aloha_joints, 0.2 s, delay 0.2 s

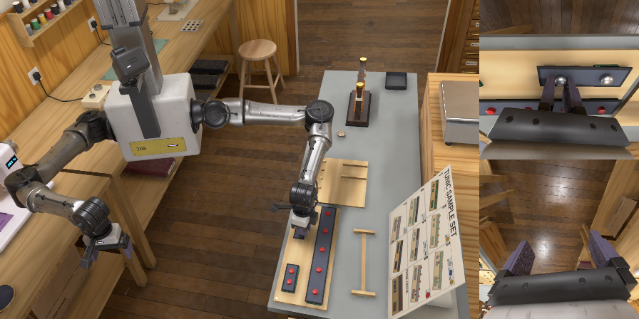R joints 98 21 -87 83 97 -97 62, 576 -71 237, 0 0 -100, 0 -100 0, 94. L joints 31 85 -45 109 82 -78 -94, 389 509 35, -1 -1 -100, -89 45 1, 17. Torso joints 237. Base. Camera 1348 426 1243, -74 -8 -66, 1 99 -12
[0.539, 1.489, -0.791, 1.905, 1.429, -1.365, -1.639, 0.18, 1.709, 0.372, -1.513, 1.443, 1.685, -1.694, 1.082, 1.00, 0.237, 0.000, 0.000, 0.000]

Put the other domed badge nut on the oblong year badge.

[0.631, 1.463, -0.872, 1.907, 1.409, -1.382, -2.533, 0.13, 1.709, 0.373, -1.513, 1.443, 1.686, -1.695, 1.082, 1.00, 0.236, 0.000, 0.000, 0.000]
